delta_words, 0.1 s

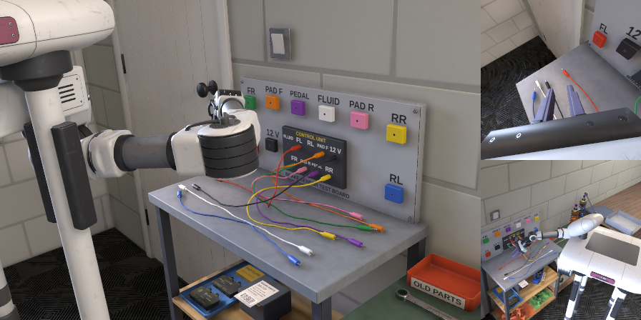R -91 423 1279, -20 71 68, 96 0 27, 24. Camera 572, -2 34 94, 100 7 0

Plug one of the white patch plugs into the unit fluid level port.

R left 36 down 30 away 12 ccw 9
